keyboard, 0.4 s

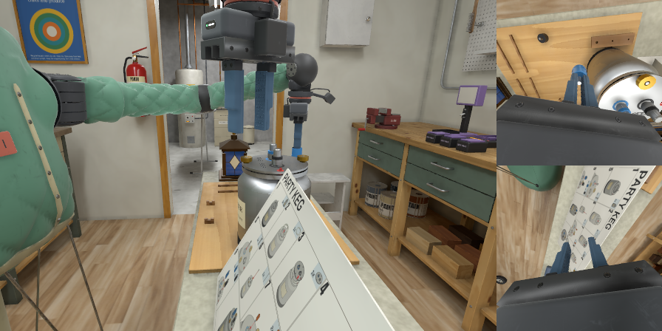R 2 45 364, -1 100 0, 76 0 65, 34. L 149 166 825, 0 100 0, -22 0 -98, 8. Base. Camera 1189, 0 27 96, 100 -1 0

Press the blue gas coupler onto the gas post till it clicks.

L> a35 r79 s44 x8
